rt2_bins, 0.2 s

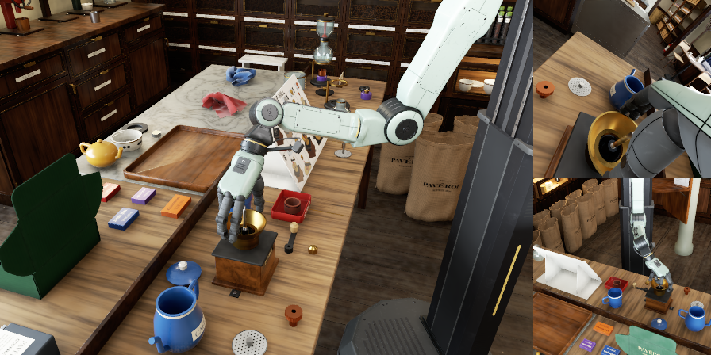R 639 122 169, 1 0 -100, 63 78 0, 112, tips 20 -10 148, 31 122 150, 8 122 150, -13 48 80. Base. Camera 697 994 817, -11 -85 -52, -99 13 0

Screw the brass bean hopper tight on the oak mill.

0 128 128 128 127 128 188 6 128 128 128 128 128 128 128 128 128 128 128 128 128 128 128
